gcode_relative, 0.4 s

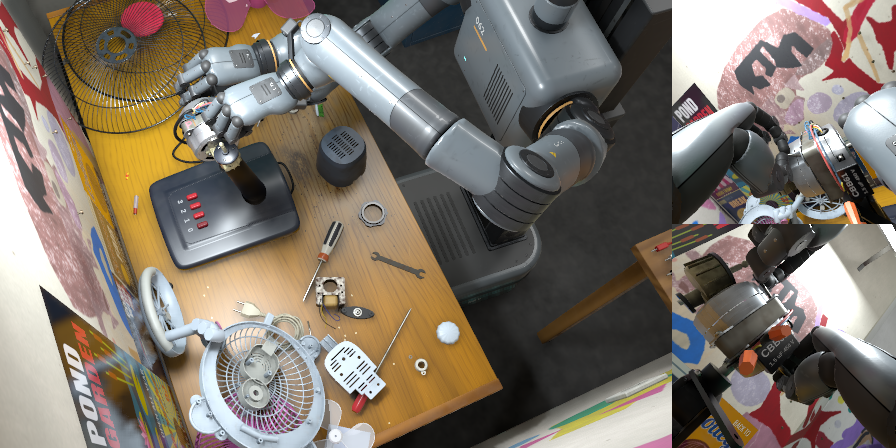R 678 -88 393, 84 -8 -54, 54 18 82, 0, tips 15 45 121, 24 50 124, 6 49 121, -14 43 56. L 638 26 442, 51 4 -86, -84 -22 -50, 0, tips 17 -39 107, 24 -51 109, 6 -44 65, -13 -41 58. Base. Camera 675 587 1384, -16 -35 -93, -94 33 4

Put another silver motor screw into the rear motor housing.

T1 G91 G1 X0.0 Y0.0 Z0.0 A0.0 B0.0 C0.0 S0.2
T2 G91 G1 X-6.0 Y-0.9 Z-3.4 A-6.7 B-0.6 C10.6 S0.0
